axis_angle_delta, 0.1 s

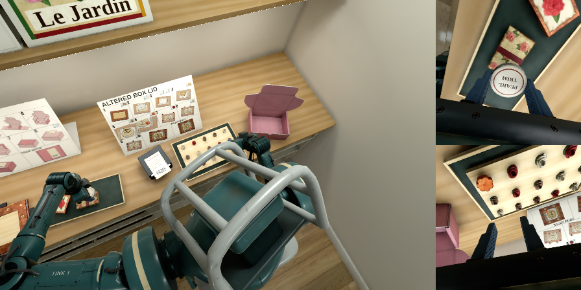R 377 -248 135, 58 11 -81, 1 99 14, 40. L 427 434 75, 0 0 -100, 98 18 0, 55. Base. Camera 59 90 1063, 32 -25 -91, -43 -90 9

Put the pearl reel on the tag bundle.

right position: 0.0 0.0 0.0
left position: -0.2 0.9 0.1; rotation: 0.01 0.01 -1.00 5.6; gripper: 4.7
base: 0.0 0.0 0.0
